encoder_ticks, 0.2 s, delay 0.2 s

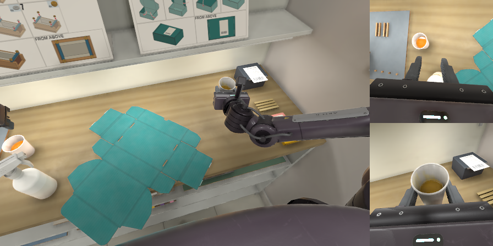R joints 74 69 -116 118 38 -62 -104, 569 -308 176, 90 -26 -35, -28 -96 0, 53. L joints 126 67 -122 110 -77 -15 -53, 532 386 257, 43 24 -87, 2 -96 -26, 39. Torso joints 812. Base. Head -16 54. Camera 126 -20 653, 56 -16 -81, -28 -96 0
2885,2830,723,3395,2478,1348,869,53,3478,2811,665,3300,1174,1880,1445,39,812,0,0,2048,1865,2660

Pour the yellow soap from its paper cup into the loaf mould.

2908,2830,833,3507,2308,1302,904,52,3479,2812,665,3303,1172,1880,1450,39,812,0,0,2048,1865,2660
